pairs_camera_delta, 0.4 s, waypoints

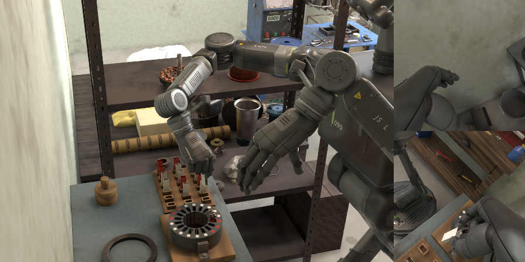R 19 117 1422, 9 76 64, 58 49 -65, 4, tips 15 34 124, 16 62 125, 6 45 62, -10 42 56, -22 42 51. L 137 82 918, 0 86 50, 94 -17 29, 96, tips 15 12 123, 21 -106 124, 4 -106 125, -13 -107 122, -28 -104 102. Camera 964, 0 -86 -50

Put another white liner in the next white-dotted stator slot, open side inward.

R: position x=-8 y=+28 z=-37 rotation rx=+4.7 ry=+42.7 rz=+18.6 grip=-4 thumb thumb_x=+1 thumb_y=+6 thumb_z=-2 index index_x=+0 index_y=-6 index_z=-2 middle middle_x=+0 middle_y=+0 middle_z=+0 ring ring_x=+0 ring_y=-1 ring_z=+0 little little_x=+0 little_y=+0 little_z=+0 | L: position x=+0 y=+0 z=+0 rotation rx=+0.1 ry=+0.0 rz=+0.0
